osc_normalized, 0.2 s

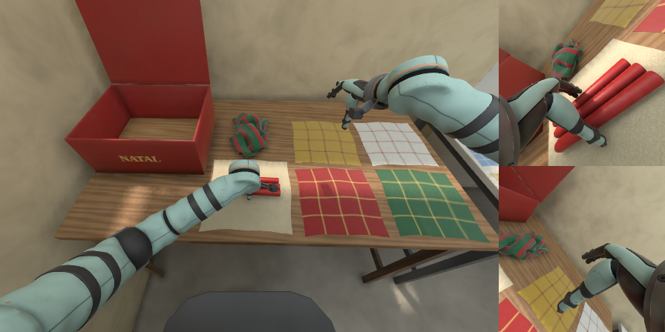R 561 -231 1080, 28 5 -96, 94 19 29, 81, tips 13 -10 103, 18 89 104, 3 90 105. L 504 2 819, -1 0 -100, -100 -3 1, 81, tips 13 11 103, 18 -89 104, 3 -89 105. Base. Head 0 46. Camera 122 -2 1395, 63 0 -78, 0 -100 0

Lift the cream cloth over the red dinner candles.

[0.028, 0.109, -0.202, -0.009, 0.073, -0.012, -1.00, 0.000, 0.000, 0.000, 0.000, 0.000, 0.000, 0.000, 0.000, 0.000, 0.010, 0.007, 0.100, 0.000, 0.000, 0.000, -0.99, 0.000, 0.000, 0.000, 0.000, 0.000, 0.000, 0.000, 0.000, 0.000, 0.000, 0.000, 0.000, 0.000, 0.000]
